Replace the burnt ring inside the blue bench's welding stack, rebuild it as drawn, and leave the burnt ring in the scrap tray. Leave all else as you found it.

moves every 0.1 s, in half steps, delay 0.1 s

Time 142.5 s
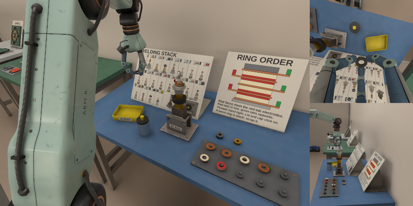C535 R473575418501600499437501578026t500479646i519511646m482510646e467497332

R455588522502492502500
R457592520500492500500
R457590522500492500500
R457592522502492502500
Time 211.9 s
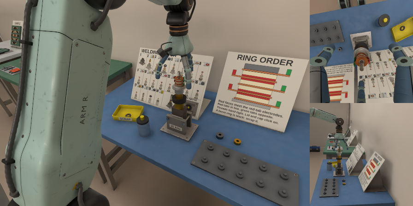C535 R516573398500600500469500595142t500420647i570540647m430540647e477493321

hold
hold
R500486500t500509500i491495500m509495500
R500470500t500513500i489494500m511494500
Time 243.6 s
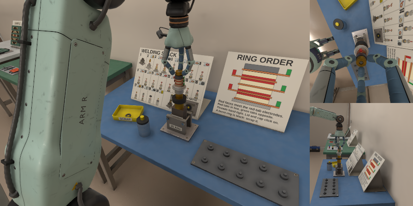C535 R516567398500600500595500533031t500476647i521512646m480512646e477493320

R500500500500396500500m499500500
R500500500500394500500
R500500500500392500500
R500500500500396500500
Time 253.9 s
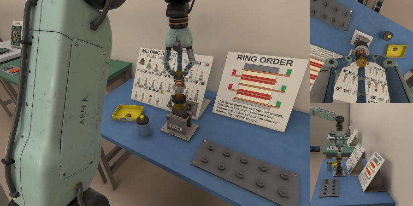C535 R516567398500600500424500565030t500477646i520511647m480512646e477493321

Rt500505500i495497500m504497500
Rt500499500i500500499m502499500
Rt500509496i487493493m512493494
Rt500519490i476486484m523486485
Rt500520489i475485483m524486483
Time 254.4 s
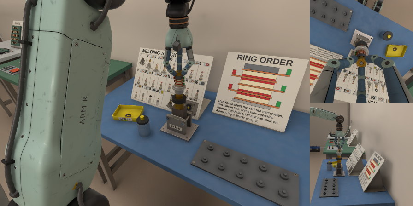C535 R516567398500600500424500565021t500482646i516509646m484509646e477493321

R500500500t500517491i477487486m521487486
hold
R500500500502504500500
R500500500502528500500
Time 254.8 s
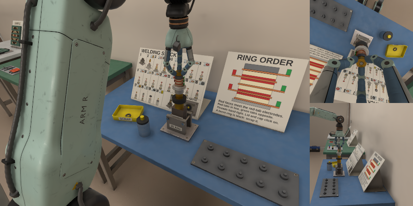C535 R516568398500600500424500565019t500483646i516509646m485509646e477493321

R500500500500558500500
R500500500498582500500
R500500500500598500500t500518490i476487484m522487485
R500500500500602498500t500521488i473485481m525485482
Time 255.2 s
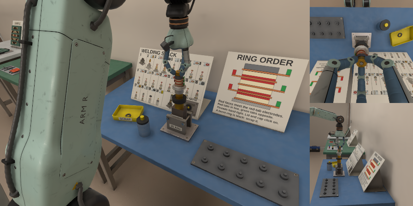C535 R516568398500600500473500596019t500483646i516509646m485509646e477493321

R500500500500606500500t500523487i470484479m528484480
R500500500500608500500t500524486i469483477m529483478
R500500500500606500500
R500500500500604498500
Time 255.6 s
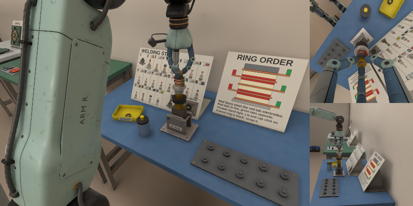C535 R516568398500600500541500591019t500483646i515509646m485509646e477493321

R500498500500604498500
R500498500500590500500
R500500500500570500500
R500500500500542500500t500518490i475487484m522485484
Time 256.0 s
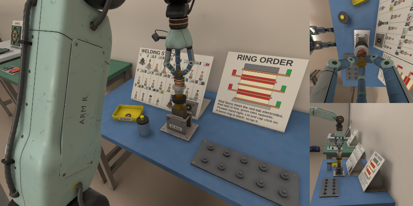C535 R516568398500600500591500541019t500483646i516508646m486510646e477493321

Ri475488485m521485486
Rt500520489i472486482m524483483
Rt500523487i470485479m527482480
Rt500524486i468484477m528481478
hold
R500498500500502500500
R500498500500516500500
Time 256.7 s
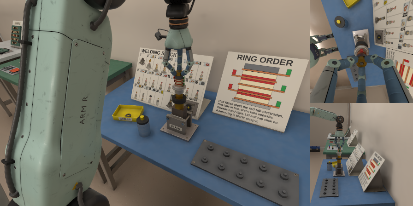C535 R516568398500600500595500531019t500483646i516508646m486510646e477493321

R500500500500528500500
R500500500500534500500
R500500500500532500500
R500500500500520498500
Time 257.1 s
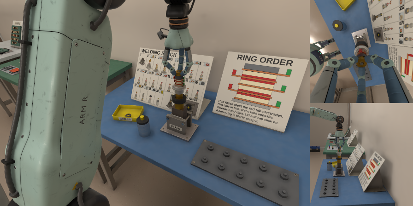C535 R515568398500600500599501514019t500483646i516508646m486510646e477493321

Ri467486477m527480478
hold
hold
Rt500513494i482493491m514488491
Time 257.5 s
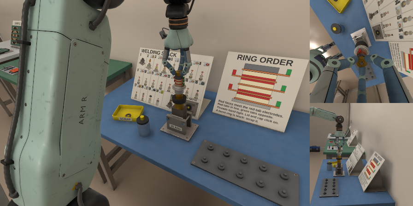C535 R515568398500600500600500505019t500483646i516507646m486510645e477493320

R500498502t500499500i500499500m501500500
Rt500498500i502501500m498501500
R500498500t500496500i504501500m497502500
Rt500490500i509505500m491505500
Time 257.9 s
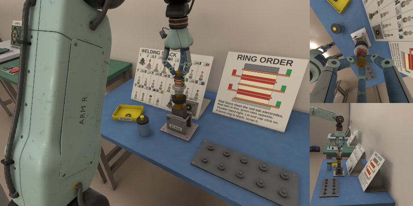C535 R516567398500600500600500505023t500481646i518508647m484511646e477493320

Rt500476500i519512500m479511500
Rt500479500i517512500
Rt500487500m487506500
hold
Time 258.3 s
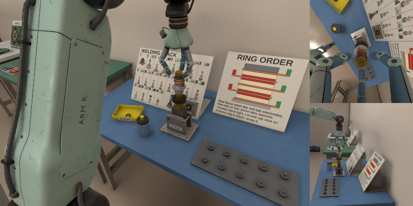C535 R516567398500600500600500505065t500458646i535519647m466521646e477493320

hold
Rm499500500
hold
R500492500
R500484500
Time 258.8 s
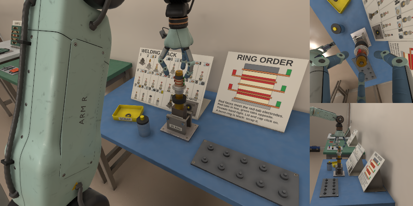C535 R516567398500600500600500505070t500457646i538521646m463521646e477493320

R498468500500498502500
R492448500500494502500
R476452499500478500500
R452472498500456500500
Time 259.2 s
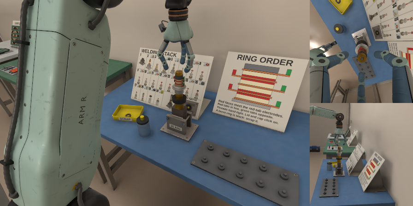C535 R515560398500600500600500507070t500457646i538521646m463521646e476493320

R428494496500434500500
R410510493498416500500
R404524493498404500500
R406536493500400502500
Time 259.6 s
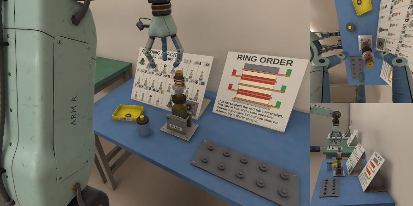C535 R500558397500600500586500551070t500457646i538521646m463521646e471489315

R420554494500400502500
R436572495500402502500
R452588498500406502500
R468594498500414502500
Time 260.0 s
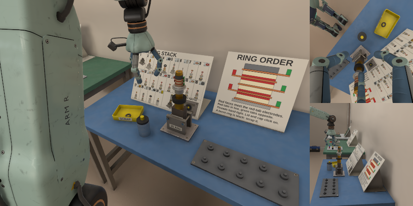C535 R481572395501600500517500599070t500457646i538521646m463521646e467488312

R478600497500424502500
R486602497500438500500
R490596499500456500500
R494588500500474500500
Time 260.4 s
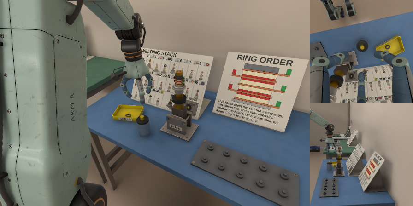C535 R476594395501600500464501593070t500457646i538521646m463521646e468491320

R496572500500486500500
R498546500
R500526498
hold
